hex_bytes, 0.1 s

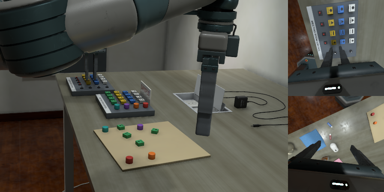R 133 251 673, 0 100 0, 21 0 98, 128. L -228 464 1685, 0 100 0, 94 -1 34, 26. Base. Camera 534, 2 31 95, 100 -5 0

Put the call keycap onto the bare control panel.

8008008008008008000006A88337D87F8807775B45800800800
